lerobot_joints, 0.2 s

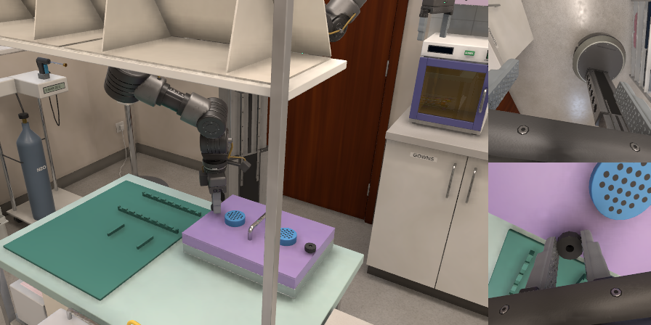R joints 80 65 -112 122 -65 -19 -103, 352 -403 88, 0 1 -100, 92 -39 -1, 26. L joints -12 140 27 114 -73 46 139, 400 412 511, 0 0 -100, 0 -100 0, 110. Torso joints 927. Base. Camera 1314 -958 760, -75 51 -43, 56 83 1
{"right_j1.pos": 80.4, "right_j2.pos": 65.4, "right_j3.pos": -111.7, "right_j4.pos": 122.4, "right_j5.pos": -65.2, "right_j6.pos": -18.8, "right_j7.pos": -103.4, "right_grip.pos": 24, "left_j1.pos": -11.7, "left_j2.pos": 139.7, "left_j3.pos": 26.8, "left_j4.pos": 113.9, "left_j5.pos": -72.5, "left_j6.pos": 46.5, "left_j7.pos": 139.0, "left_grip.pos": 100, "t1.pos": 927.2, "forward.pos": 0.0, "left.pos": 0.0, "turn_left.pos": 0.0}

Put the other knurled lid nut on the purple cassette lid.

{"right_j1.pos": 79.3, "right_j2.pos": 65.5, "right_j3.pos": -110.0, "right_j4.pos": 122.2, "right_j5.pos": -66.4, "right_j6.pos": -19.1, "right_j7.pos": -76.8, "right_grip.pos": 16, "left_j1.pos": -11.7, "left_j2.pos": 139.7, "left_j3.pos": 26.8, "left_j4.pos": 113.9, "left_j5.pos": -72.5, "left_j6.pos": 46.5, "left_j7.pos": 139.1, "left_grip.pos": 100, "t1.pos": 927.4, "forward.pos": 0.0, "left.pos": 0.0, "turn_left.pos": 0.0}
